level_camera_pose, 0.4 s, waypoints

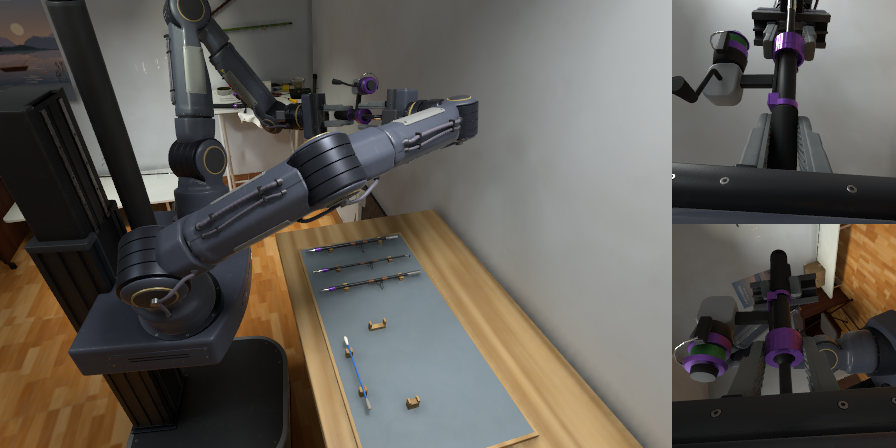R 69 299 826, -74 22 64, 1 95 -32, 34. L 34 328 913, 88 -19 -44, 6 95 -30, 23. Base. Camera 636, 1 59 81, 100 -1 0
R517575456426522564501595468034 L508582478588481456506595470023 B500500500

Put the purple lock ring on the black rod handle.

R517576456444488582424548456024 L508582478576447463554584493000
